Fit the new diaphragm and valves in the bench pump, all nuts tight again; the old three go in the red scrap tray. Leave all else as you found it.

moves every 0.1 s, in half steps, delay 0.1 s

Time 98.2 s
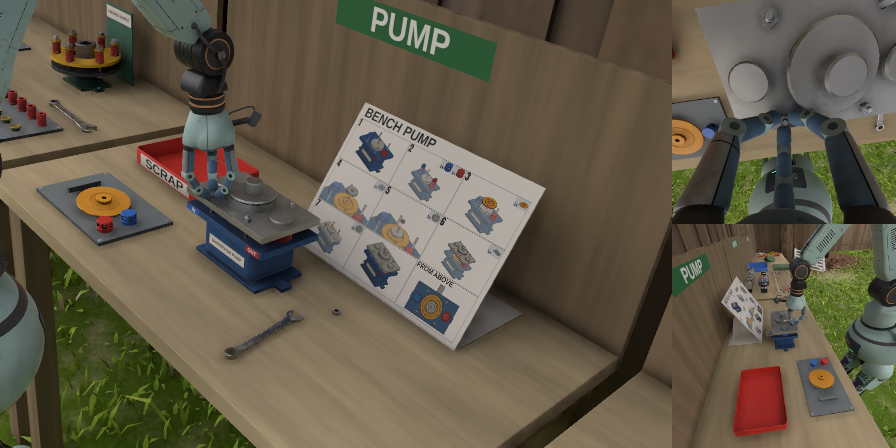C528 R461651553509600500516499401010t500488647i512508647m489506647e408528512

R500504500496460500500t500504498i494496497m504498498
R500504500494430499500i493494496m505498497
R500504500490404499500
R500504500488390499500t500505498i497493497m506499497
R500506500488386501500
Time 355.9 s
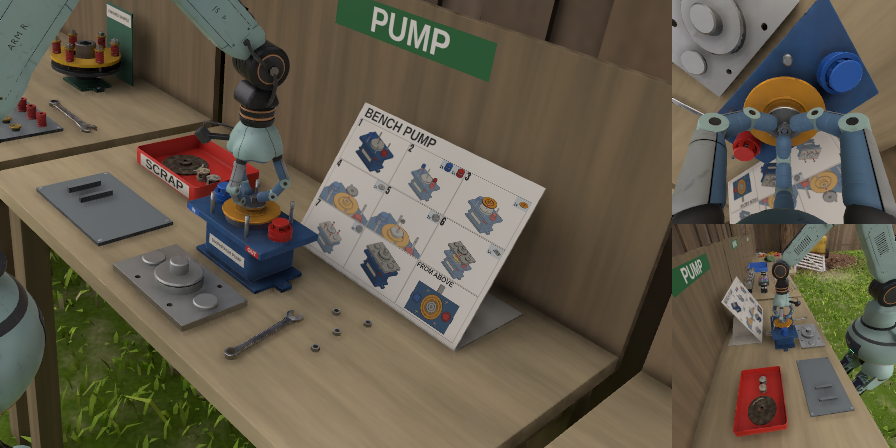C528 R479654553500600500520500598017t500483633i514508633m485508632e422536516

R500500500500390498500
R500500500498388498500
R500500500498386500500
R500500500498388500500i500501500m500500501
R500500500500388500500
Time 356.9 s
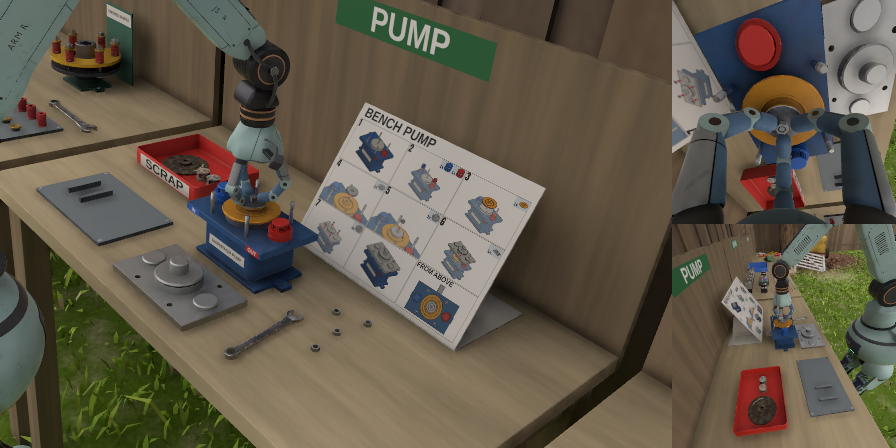C528 R479654553500600500400500491018t500483633i514509633m485508633e422536516

R500500500500492500500
hold
hold
R500500500500508500500t500506500i496497500m505498500
R500500500500518500500
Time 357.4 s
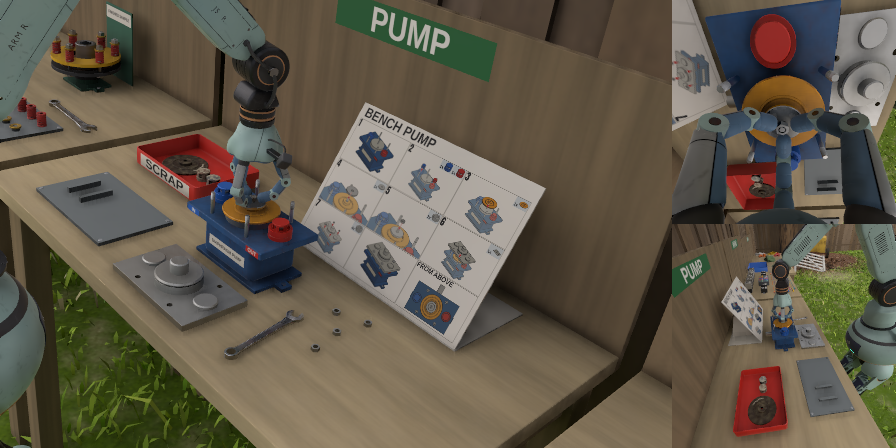C528 R479654553500600500401500490016t500484633i514508633m486508633e422536516

R500500500500526500500t500501499i496497500m505498500
R498500500500538500500i495497500m501500500
R498500500500568500500t500503498i498499499m503498498
R500500500500596500500t500506497i496498497m505496496
R500500500502608500500i497499496
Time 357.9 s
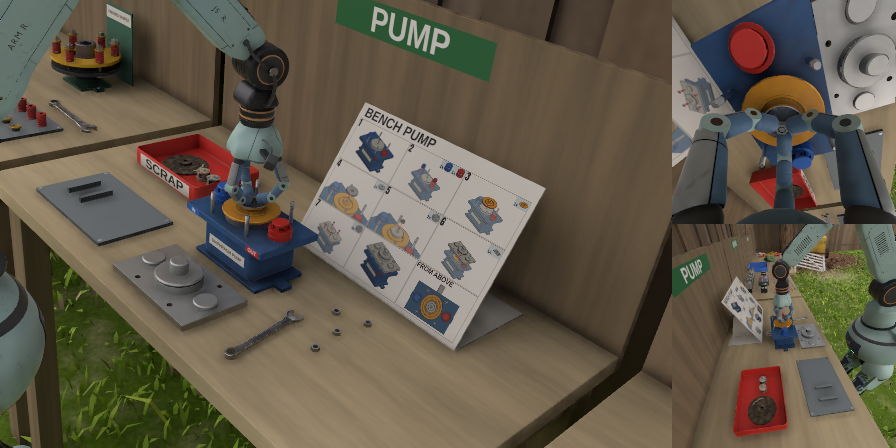C528 R479654553500600500409500541010t500486633i510505633m489507633e422536517

R500500500502610500500
R500500500500612502500t500504498
R500500498500612502500
R500500498502610500500
R498500498502612500500
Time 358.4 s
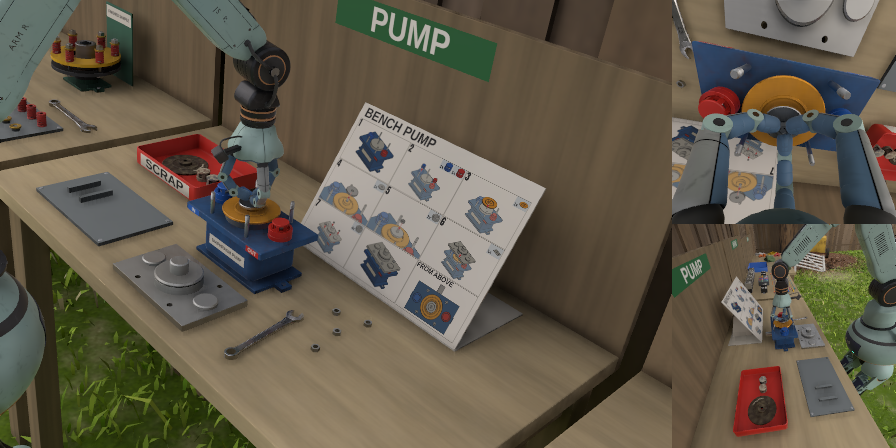C528 R479654553500600500489500599009t500487633i510506632m490507633e422536517

R498500498500612500500
R498500498500612500500m504494496
R498500498502612500500
R498500498502610500500
R498500498502612502500
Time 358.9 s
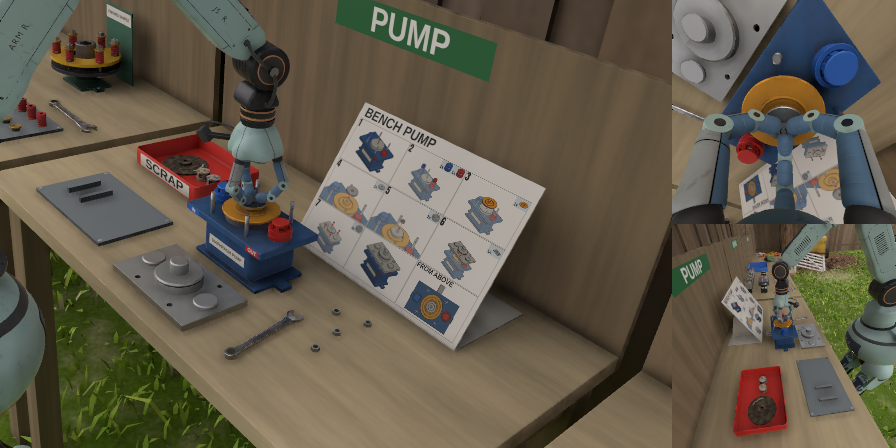C528 R479654553500600500574500567009t500488632i510506632m489507633e422536517

R498500498502612502500
R498500498500614500500
R498500498500610500500
R496500498502612500500
R496498498502612500500
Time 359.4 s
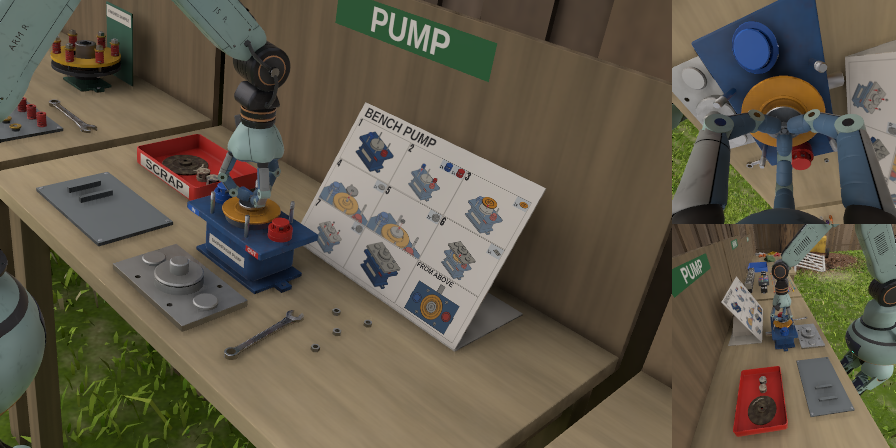C528 R479654553500600500595500469009t500488632i511507632m490507633e422536516

R498498500500612500500
R498500500500612500500
R498500500502612500500t500502499i494497496m504496496
R498500500502612500500
R498500500500610500500
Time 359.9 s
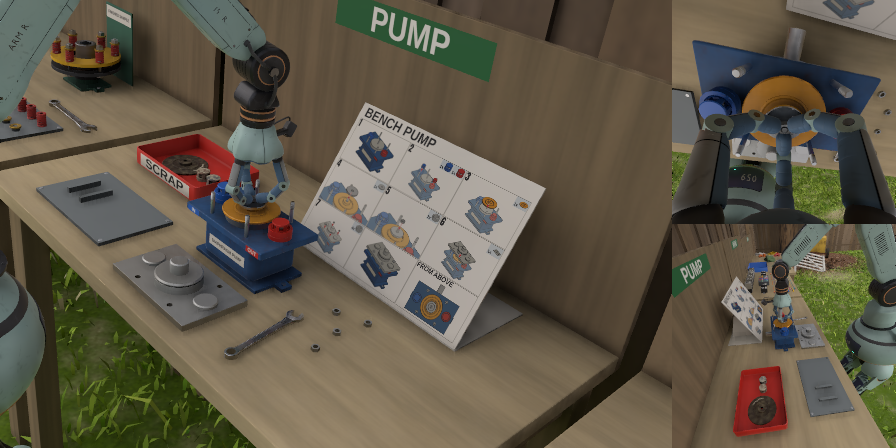C528 R479654553500600500520500402009t500487633i512506632m490506632e422536516

R498500500500612500500
R498500500502614500500m504498498
R498500500502604500500
R498500500500564500500
R498500500500524500500
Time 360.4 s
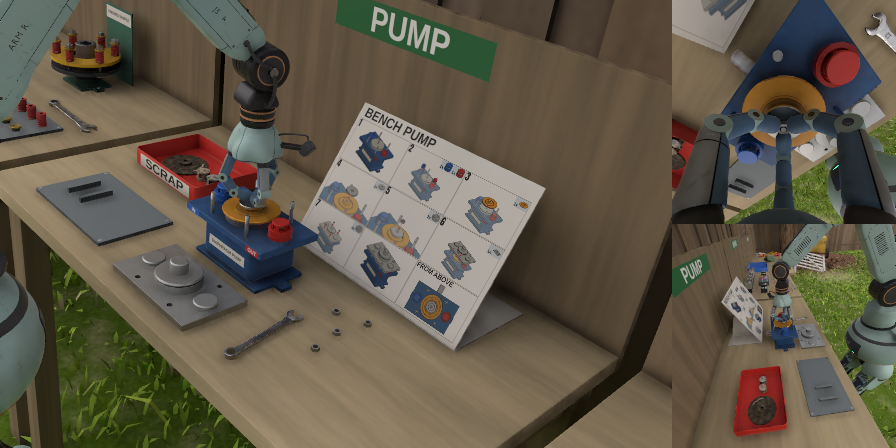C528 R479654553500600500428500430009t500487633i511506632m490505632e422536517

R498500500500504500500
hold
hold
R498500500500492500500t500502499i496499498m503498498
R498498500500478500500t500501499i498499499m501499499
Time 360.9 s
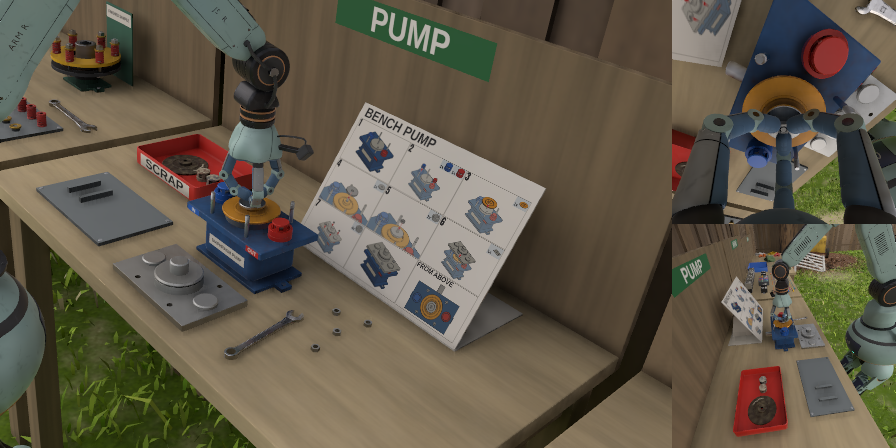C528 R479654553500600500428500431009t500487633i511506632m490505632e422536517

R498498500500442500500t500499500i501500500m499501500
R498500500500406500500t500497500i503502500m497502500
R500500500498392500500t500497500
R500500500498388500500
R500500500500388500500
